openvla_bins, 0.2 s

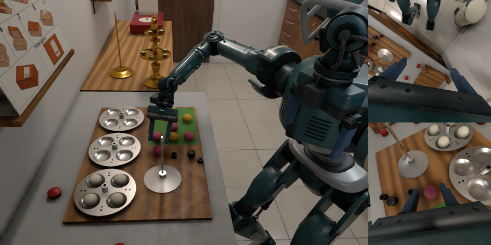R -96 62 1046, -16 98 -11, -98 -14 15, 52. L 254 23 562, -3 81 58, 44 53 -72, 110. Base. Camera 729, 3 -81 -58

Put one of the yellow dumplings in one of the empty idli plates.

148 111 153 128 139 136 121 128 128 128 128 128 128 255 128 128 128
